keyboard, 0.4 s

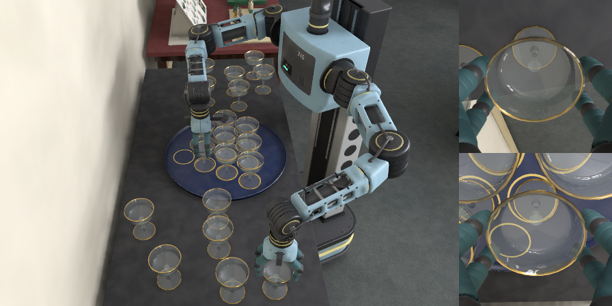R -104 974 1072, 0 100 0, 3 0 -100, 73, tips 19 -44 131, 19 46 131, -19 45 132, -19 -44 131. L 116 976 588, 1 100 0, 99 -1 -15, 74, tips 19 45 132, 19 -46 131, -19 -46 131, -19 45 132. Base. Camera 1080, -1 69 73, 100 1 0

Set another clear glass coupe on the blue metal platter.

R> z10 thumb 0 -6 0 index 0 4 0 middle 0 6 0 ring 0 -5 0 L> w1 x18 thumb 0 -8 0 index 0 13 0 middle 0 14 0 ring 0 -14 0
